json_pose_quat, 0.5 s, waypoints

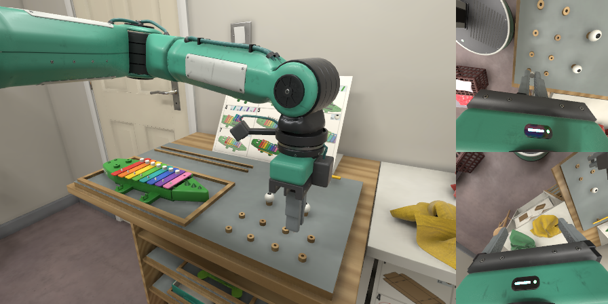R 577 -155 281, 0 0 -100, 10 100 0, 110. L 491 81 85, 1 0 -100, 96 29 1, 10. Base. Camera 197 -109 336, 60 71 -36, 76 -65 -4
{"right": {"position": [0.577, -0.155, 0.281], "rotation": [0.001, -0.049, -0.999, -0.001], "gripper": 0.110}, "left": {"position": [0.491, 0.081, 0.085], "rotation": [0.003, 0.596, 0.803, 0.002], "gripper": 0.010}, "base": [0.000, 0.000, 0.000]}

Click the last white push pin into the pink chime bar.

{"right": {"position": [0.577, -0.154, 0.281], "rotation": [0.001, -0.049, -0.999, 0.000]}, "left": {"position": [0.483, 0.270, 0.097], "rotation": [0.001, 0.596, 0.803, 0.002], "gripper": 0.000}}
